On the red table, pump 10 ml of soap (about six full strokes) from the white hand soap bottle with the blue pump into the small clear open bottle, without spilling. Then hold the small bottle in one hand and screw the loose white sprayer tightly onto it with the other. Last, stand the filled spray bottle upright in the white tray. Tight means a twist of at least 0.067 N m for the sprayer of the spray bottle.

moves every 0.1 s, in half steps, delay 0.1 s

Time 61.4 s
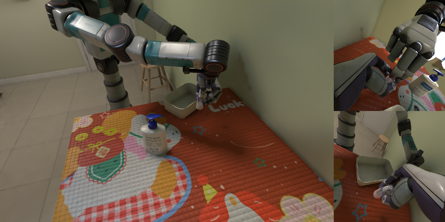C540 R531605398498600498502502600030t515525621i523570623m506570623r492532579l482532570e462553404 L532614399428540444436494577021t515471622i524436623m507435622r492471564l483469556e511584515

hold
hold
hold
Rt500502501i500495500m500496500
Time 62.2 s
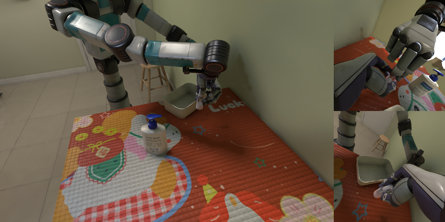C540 R531605398498600498503502600016t515531622i524562623m506564623r492532579l482532570e462553404 L532614399428540444436493577021t515471622i524436623m507435622r492471564l483469556e511584515

Rt501504499i500499500m500498499 Lt504473489i498514496m498513495
Rt501511496i499497499m500496498r500499496l501500497
Rt502516494i499494499m500494497l501499496
R500500500500512500500r500499496
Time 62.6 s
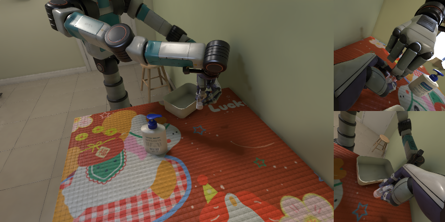C540 R531605398498600498503502600013t515533622i523561623m506562623r492531576l483532568e462553404 L532614399428540444436494577021t515471622i524436623m505435622r492471564l483469556e511584515

R500500500500534500500t502515495i499492498m500492497r500499496l501499496
R498498499498548499500r500499496l501499496
R497496500498554499500t503516494i498492498m499491497r500499496e431540442
R499498502498568499500r500499496l501500496
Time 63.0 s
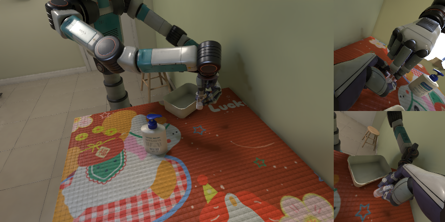C540 R531605398497600497534503594012t514534622i524560622m506561623r492530572l483531563e450562393 L532614399428540444436494577021t515471622i524435623m505435622r492471564l483469556e511584515

R500498500498586499500t503517493r500499496l501500496
R498498499498596496500t503519492i499491497m500491496r500499496
R498498499498598496500t503520491i499490497r500499496l500500497
R499498502500598497500t503520492r500499496e449530483
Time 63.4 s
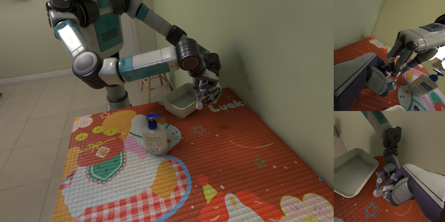C540 R531605398497600497586504551011t515534621i524561622m506561623r492529568l484531559e433569383 L532614399428540444436493577021t516471622i524435623m505435622r492471564l483469556e511584515

R500498503500598497500i498489497m499490495r500500496
R500498500497598497500e489526507
R500498500497600497500r500500497
R502498501497602497500
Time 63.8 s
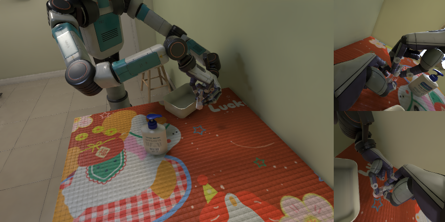C540 R531606398497600498598502481011t515534621i524560622m505560622r492529565l483531557e430575384 L532614399428540444436493577021t516471622i524435623m505435622r492471564l483469556e511584515

R500498500497602497500
R500498500497580497500
R500498500498540499500
hold
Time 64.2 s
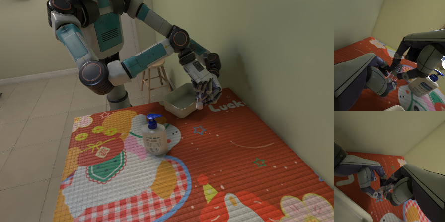C540 R531605398498600498573500432011t515534621i524560622m505560622r492528565l483531557e437578390 L532614399428540444436494577021t516471622i524435623m505435622r492471564l483469556e511584515

R498498499
hold
Rt501510496i499494498m500495498r500500499 Lt502473489i498515496
Rt500499500i500499500m500499500r500500501
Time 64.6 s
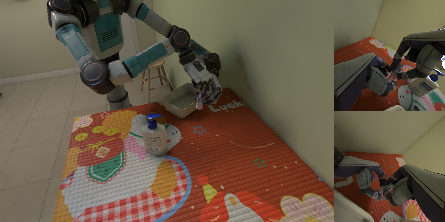C540 R531605398498600498573500432011t515534621i524560622m505560622r492528565l483531557e437578390 L532614399428540444436493577021t516471622i524435623m505435622r492471564l483469556e511584515

Ri500501500m500501500r499500500
Rr500500499
Rt500500499i500501500m500501499r500500499
Ri500501500m500501500
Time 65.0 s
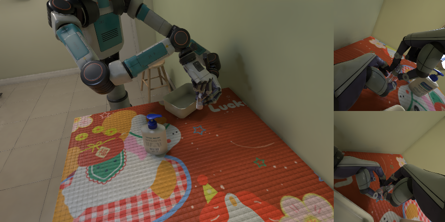C540 R531605398498600498573500432015t515532622i525562623m505562623r492528565l483531557e437578390 L532614399428540444436493577021t516471622i524435623m505435622r492471564l483469556e511584515

Rt500496500i500506500m500505500r500500501
Rt500493500i500510500m500507500r499501505l500499504
Ri499506500m501506500r499501506l499501508
Rt500497500l499500506
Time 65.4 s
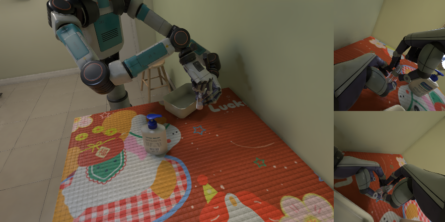C540 R531605398498600498573500432028t515526621i524569623m506568622r492529569l483530561e437578390 L532614399428540444436493577021t515471622i524435623m505435622r492471564l483469556e511584515

Rr499502506l500502509 Lt501473489
Rr500502506
R500500500500478500500
R500500500502438501500r500501502
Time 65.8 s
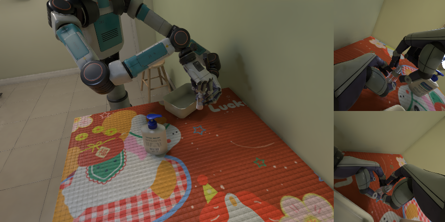C540 R531605398498600497577500437029t515526621i524569623m506569622r492531577l482532569e436578390 L532614399428540444436493577021t514471622i524435623m505434623r492471564l483469556e511584515

R500500500503408503500l500501502
R500500500503398503500
R500498500503400503500
R500498500503402503500
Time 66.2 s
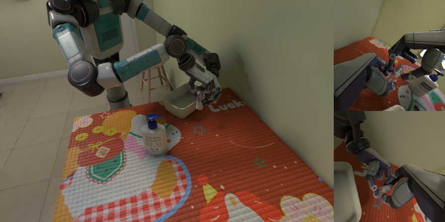C540 R531606398497600497600503503028t515526621i524569623m506569622r491532578l482532570e430574383 L532614399428540444436493577021t513471622i524435623m505434623r492471564l483469556e511584515

R500498500504402501500m500501501 Lt504473489m500513495
R502498501503402500500
R502498501503402500500m500503501
R500500503503400503500
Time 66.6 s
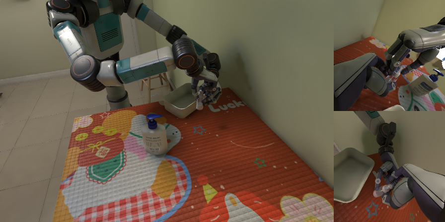C540 R531605398498600498572503569029t515526621i524569623m506569623r491532578l482532570e438569386 L532614399428540444436493577021t514471622i524435623m506434623r492471564l483469556e511584515

R499498504502406501500m500501500
R499498504502426501500m500499500
R497500500502444501500
R498500499500450500500
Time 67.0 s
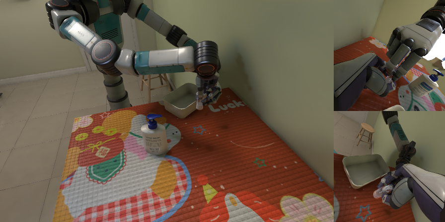C540 R531605398498600499523502597029t515526621i524569623m506570623r491532578l482532570e454560396 L532614399428540444436494577021t514471622i524435623m506434623r492471564l483469556e511584515

R500500500500456500500
R500498500499476502500
hold
R497500497
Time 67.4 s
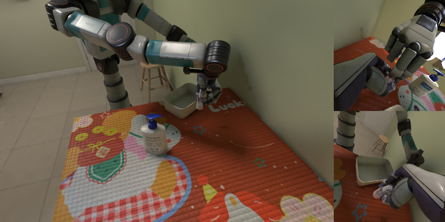C540 R531605398497600498503502600029t515526621i524569623m506569623r491532578l482532570e463553405 L532614399428540444436494577021t514471622i524435623m506434623r492471564l483469556e511584515

hold
R500500500500500500500 Lt505473489
hold
hold
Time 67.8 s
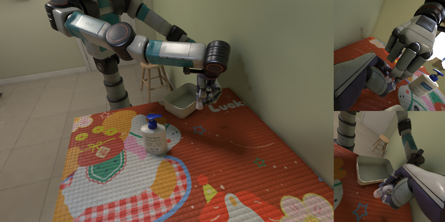C540 R531605398497600498503502600029t515526621i524569623m506569623r491532578l482532570e463553405 L532614399428540444436493577021t515471622i524435623m506434623r492471564l483469556e511584515

Rt500501501i500498500m500497500
Rt500505501i500494500m500494500
Rt500508501i500493500
Rt500505500m500494500
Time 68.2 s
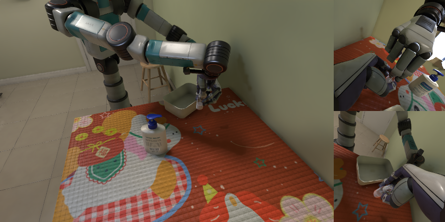C540 R531605398497600498503502600020t515529622i524565623m506564623r491532578l482532570e463553405 L532614399428540444436493577021t515471622i524435623m506434623r492471564l483469556e511584515

Rt500506500i500495499m500495500
Rt501504498i500498499m500498499
Rt502512495i499495499m500495497r500499497l501500498
Rt503520491i498491498m499492495r500499496l501499496
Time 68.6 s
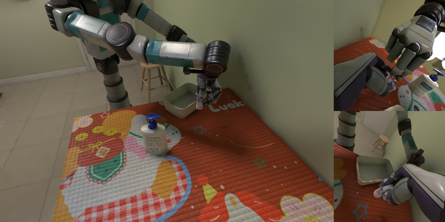C540 R531605398497600498503502600014t515533622i524562622m506562623r491532578l482532570e463553405 L532614399428540444436494577021t515471622i524435623m506434623r492471564l483469556e511584515

R499498502500506500500t503522491i498489497m499490495
R500498500498524499500i498488497m499490496r500499496l501499496
R500498500498542499500t502520492m500490496r500499496l502500496
R498498499500550497500r500499496e435544440
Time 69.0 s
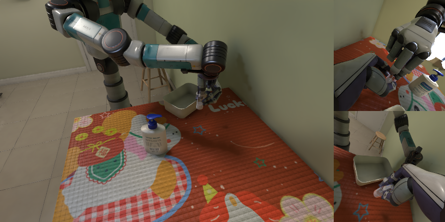C540 R531606398497600498520503598011t515534621i523561622m505561622r492530573l483531564e456559398 L532614399428540444436494577021t515471622i524435623m506434623r492471564l483469556e511584515

R500498500500554497500r500499496l501500496 Li497516495
R498498499498572499500
R498498499498592499500t502521491r500499496l500499496
R498498499498598496500i499490497r500499496l500500497
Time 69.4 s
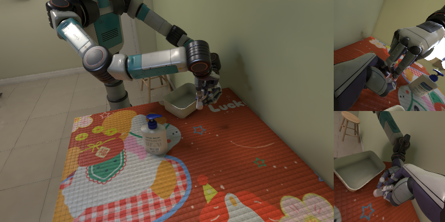C540 R531606398497600497567504574011t515534621i523560622m506561622r492529570l483531560e440568387 L532614399428540444436493577021t515471622i523435623m505434623r492471564l483469556e511584515

R498496499498598496500
R499498502500598497500t503520492r500500496
R499498502500598497500 Lt502474489
R499498502497598497500t505518493i498493498m500491496r500500497l500500499
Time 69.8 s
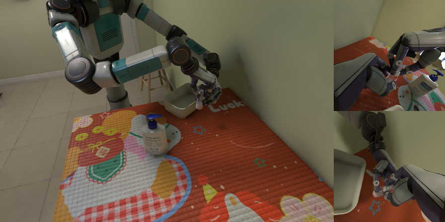C540 R531606398497600498599503510011t511534621i525559622m506562623r492529566l483531557e429573382 L532614399428540444437493577021t516470622i523434623m505434623r492471564l483469556e511584515

R500498500497600497500t506516494i498494498r500500497
R498498499497602497500t508515495i498495499
R498498499497600497500t509514496m499491497e547510534
R498498499498566499500t510513496i498497499l501500501
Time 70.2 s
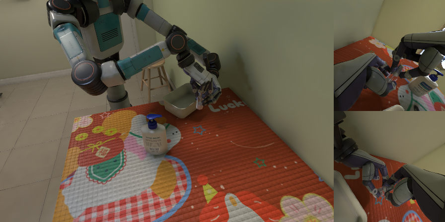C540 R531606398498600498580501440011t510534621i524558622m507563623r492529564l483531556e435576388 L532614399427540444437493577021t515470622i523434623m506434623r492471564l483469556e511584515

R500496497498526499500
Rt510511496i499499500m499492497
hold
Rt510510497 Lt501480492i499514496m500512495r499500499
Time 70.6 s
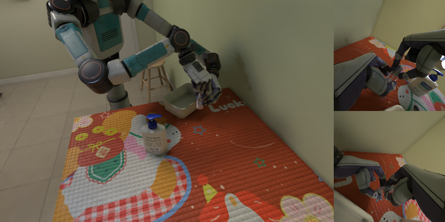C540 R531606398498600498573500432012t511534622i524559622m506563623r492529564l483531556e437576389 L532614399427540444437493577021t515470621i523434623m506434623r492471564l483469556e512584515

Rt510511496 Lt500492498i500505499m500505499r500500499
Rt510512496i499497499m500491496 Lt500501500i500499500m499500500r501500500
Ri499496499 Lm499500500r501500500
Rt507514494i498493498 Lt500502500i499500500m500499499r500500499
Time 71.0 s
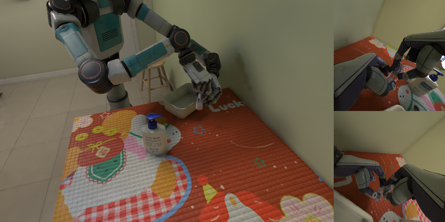C540 R531606397498600497573500432012t518534622i524561623m506560622r492529564l483531556e437576389 L532614399428540444437493577023t515470621i523432623m505433623r493471564l483469557e512584515

R500498503t502520492i498489497m500492496 Lr499500500
Rt500520491i498487496 Lt500503500i499498500m500497500
Rm500492497 Lt501507500i500494499m500494500r499500503l500500502
R499500502t499520492 Lt501510500i501491499m500491500r499499505l499500505
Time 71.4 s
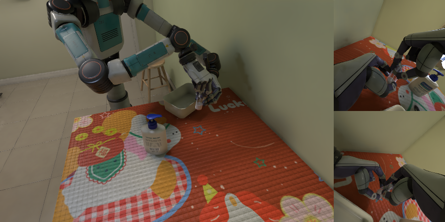C540 R531605397498600497573500432011t519535621i524561623m506559622r492529564l483531556e437576389 L532614399428540444436493577029t515474621i522430623m505430623r493471565l483469557e511584515

Li501493500m501493500r499499505l499499510
Ll500499506
Lr500499503
L502498501t500501501r500499503l501500505
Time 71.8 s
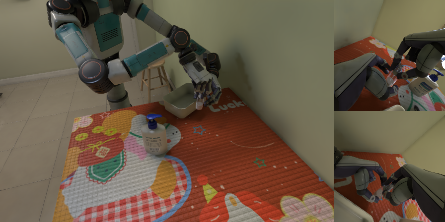C540 R531606398498600497573500432011t517534622i525561622m506560622r492529564l483531556e437576389 L532614399428540444436493577044t515482621i523423623m506423623r492470571l482469564e511584515

L517494514
L535486527r499499503
L543470533r499499503
L539454528l500499502
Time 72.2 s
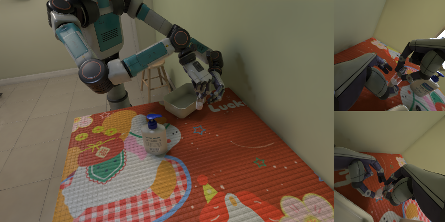C540 R531606398498600497573500432011t517534622i525561622m506560622r492529564l483531556e437576389 L538611404428540444436493577045t515482622i523423623m506423623r491469576l482469568e513583517

Rt500520492m499491496 L524464518r500500502
L508486506
Ll500499501
hold
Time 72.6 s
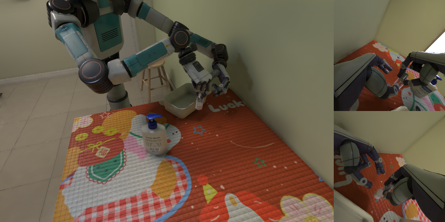C540 R531606398498600497573500432011t515534622i524560622m505560622r492529564l483531556e437576389 L542607406428540444436493577045t515482622i523423623m506423623r491468578l482468570e515580519

R497498503
R482494516500494500500
R460490532500488500500
R445486553501484498500
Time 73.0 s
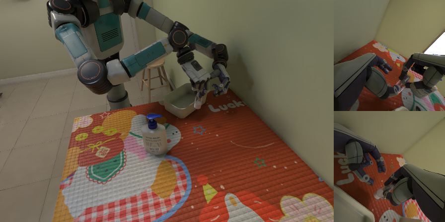C540 R527605401498600497576500435011t515534622i524560622m505560622r492529564l483531556e434577387 L542607406428540444436493577045t515482622i523423623m506423623r491468578l481468570e515580519

R444486573504480498500
R460494589503478500500
R479502597503480500500e511512515
R493520593503484500500
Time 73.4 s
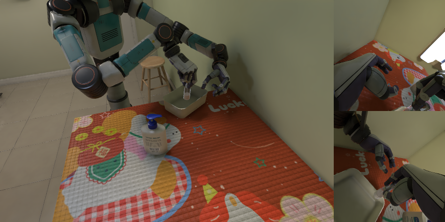C540 R518604419500600499585500447011t515534622i524560622m505560622r492529564l483531556e431580388 L542607406428540444436493577045t515482622i523423623m506423623r491468578l481468570e515580519

R498536574503488500500
R498554543500492500500
R499564517500496500500
R500558503
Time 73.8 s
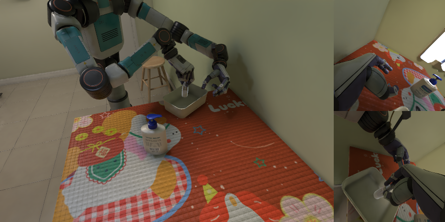C540 R518614430500600499588500452011t515534622i524560622m505560622r492529564l483531556e432586392 L542607406428540444436493577045t515482622i523423623m506423623r491468578l481468570e515580519

R500548500
R500532500
R499520502
R497514500
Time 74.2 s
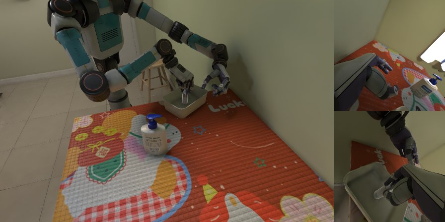C540 R518622430500600500588500453011t515534622i524560622m505560622r492529564l483531556e430589394 L542607406428540444436493577045t515482622i523423623m506423623r491468578l481468570e515580519

R498514499
R500512500
R500508500t501519492m501490495
R500504500
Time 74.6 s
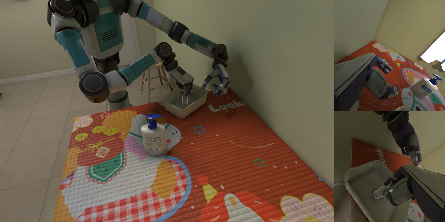C540 R518625430500600500588500453011t515534622i524560622m506560622r492529564l483531556e429590394 L542607406428540444436494577045t515482622i523423623m506423623r491468578l481468570e515580519

hold
hold
Rt501516494i497491498m499492497
Rt501506498i499497499m500497499r500500499
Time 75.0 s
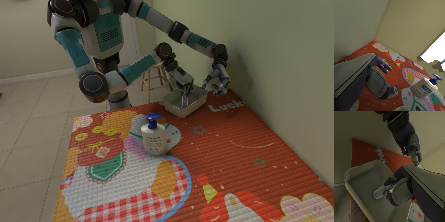C540 R518625430500600500588500453011t514534622i524559622m507561622r492529564l483531556e429591394 L542607406428540444436494577045t515482622i523423623m506423623r491468578l481468570e515580519

Rt501500500i500501500m500501500r499500500l501500500
Rt501500500i501502500r499500500l500500499
Rt501500500m500501500r500500499l499500500
Ri500501500m500501500r501500500l500500501
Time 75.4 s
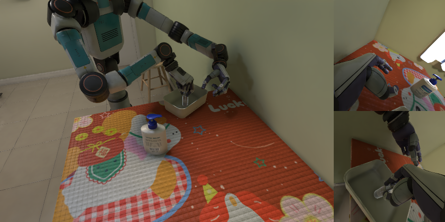C540 R518625430500600500588500453015t515532622i525562623m507562622r492528564l483531555e429591394 L542607406428540444436493577045t515482622i523423623m506423623r491468578l481468570e515580519

Rt500498500i500503500m500503500l500500501
Rt500493500i500508500m500507500r500500503l500500502
Rt500488500i500513500m500511500r499501506l500500508
Ri499512500m500510500r499501509l500501507
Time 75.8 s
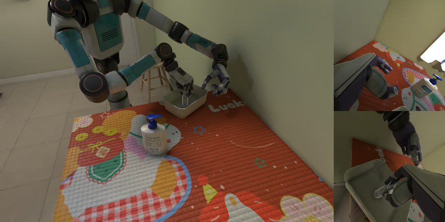C540 R518625430500600500588500453028t515526622i525569623m507569623r492529567l483531558e429591394 L542607406428540444436493577045t515482622i523423623m506423623r491468578l481468570e515580519

Ri499506500r499501504l500500506
Rr500501503l500500503
R499496502r500501503l500501504
R499486502m499500500l500501504e505490494
R500474500r500501503
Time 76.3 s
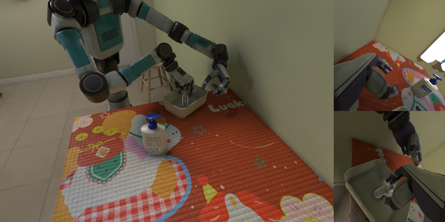C540 R518625430500600500588500453040t515520622i524575623m507575623r492530574l482532565e429590394 L542607406428540444436493577045t515482622i523423623m506423623r491468578l481468570e515580519

R497462500r500501503l500501502
R493452502501500498500l500501502
R474440507497500487500l500500503
R453434510495500475500
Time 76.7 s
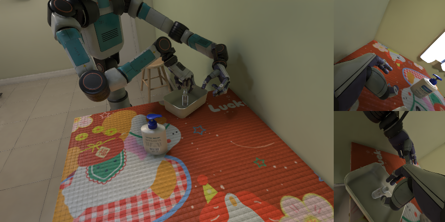C540 R517616430502600500588498452040t515520622i524575623m506575623r492531578l482533568e429587391 L542607406428540444436493577045t515482622i523423623m506423623r491468578l481468570e515580519

R446440512495500472500l500500502
R453454510495500478500
R474474507497500487500e482496487
hold
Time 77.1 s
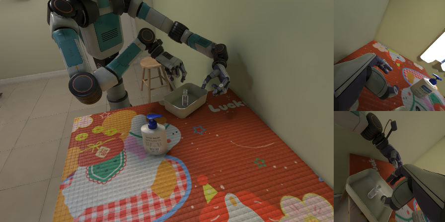C540 R507604432520598496586480453040t515520622i524575623m506575623r492531578l482532570e421587387 L542607406428540444436494577045t515482622i523423623m506423623r491468578l481468570e515581519

hold
R500500500
hold
hold
